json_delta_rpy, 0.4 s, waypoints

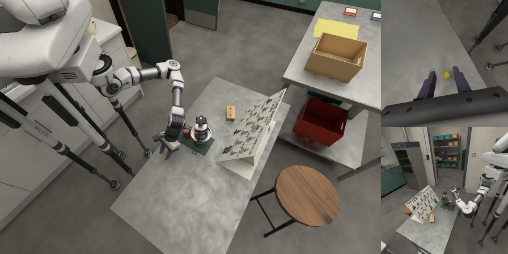R 472 -234 53, -38 -33 -86, -67 74 0, 39. Base. Camera 646 -635 928, -3 54 -84, 100 -2 -5

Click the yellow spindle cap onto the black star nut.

{"arm": {"position": {"x": 0.3, "y": -0.1, "z": -35.9}}, "base": {"forward": 0.0, "left": -0.1, "turn_left": 0.0}}
